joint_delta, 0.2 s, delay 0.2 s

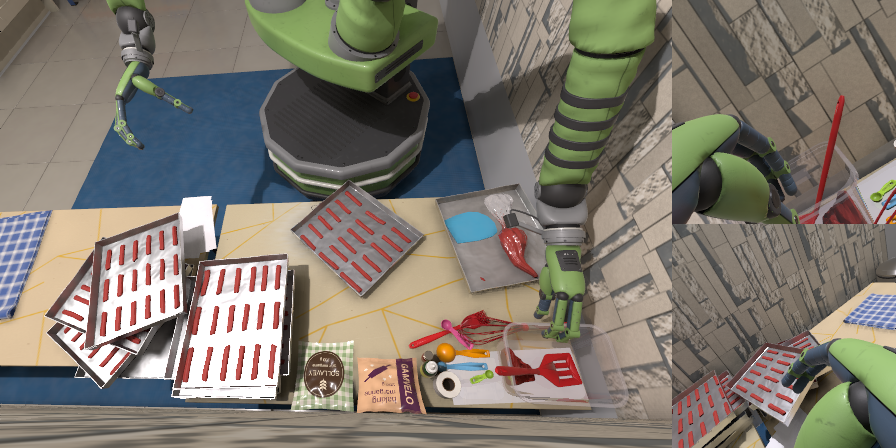R joints -8 41 -3 128 -37 -38 61, 569 14 588, 0 81 -59, 100 -4 -6, 118, tips 15 -28 141, 23 110 144, 6 110 144. L joints 83 44 1 100 -45 -53 10, 300 876 439, 38 34 -86, -63 -59 -51, 35, tips 15 -16 147, 23 -66 144, 6 -66 144. Torso joints 148. Camera 648 750 1117, -28 -41 -87, -72 69 -9

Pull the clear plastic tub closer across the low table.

L496551498459510491488501t500500500
